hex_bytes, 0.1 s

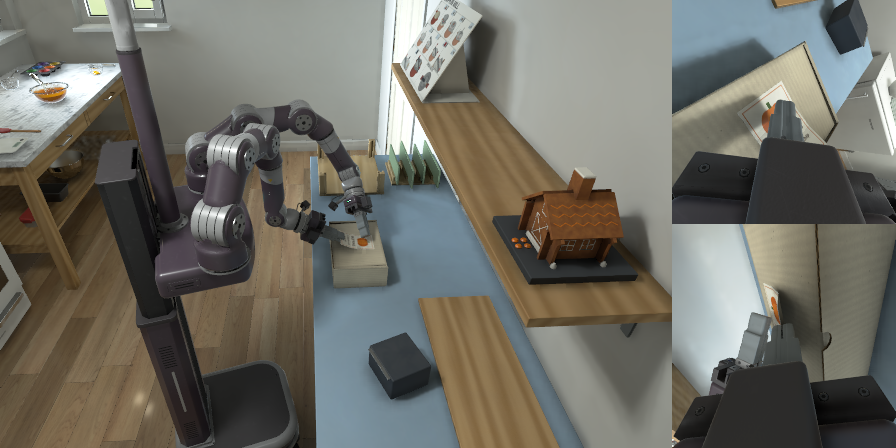R 16 891 1186, 90 44 5, -43 90 -3, 0. L 97 887 1200, 22 57 -79, -58 -57 -58, 0. Base. Camera 997, 0 58 82, 100 0 0

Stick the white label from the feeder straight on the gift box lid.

800800800800800800FFF7EE7F2816800800800FFF800800800
